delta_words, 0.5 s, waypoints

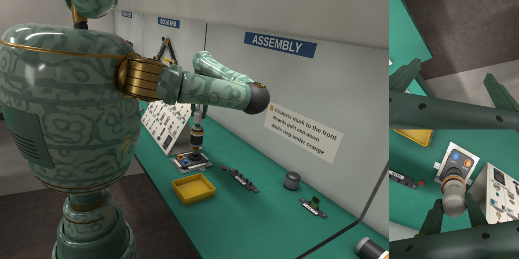R 46 386 939, 0 100 0, -94 0 35, 37. L -489 443 1256, -1 100 0, -99 -1 10, 110. Base. Camera 623, 3 44 90, 100 -8 0

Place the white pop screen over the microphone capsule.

R down 13 close 3 L right 0 B500500500
